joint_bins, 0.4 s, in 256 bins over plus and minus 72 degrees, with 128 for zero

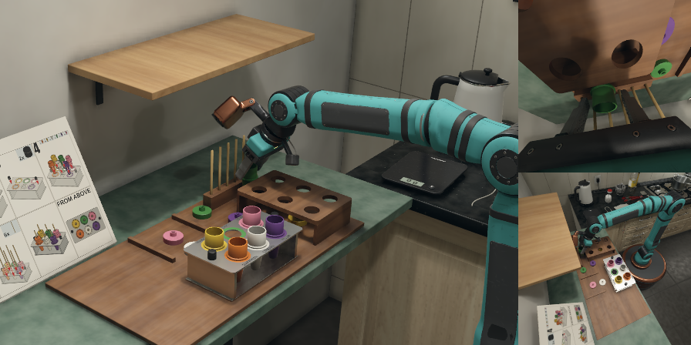R joints -13 0 101 2 50 -5, 743 169 984, 48 15 -87, -29 96 0, 57. Camera -778 1282 1885, 72 -54 -43, -58 -81 4

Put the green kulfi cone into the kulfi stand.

128 128 128 127 128 129 67
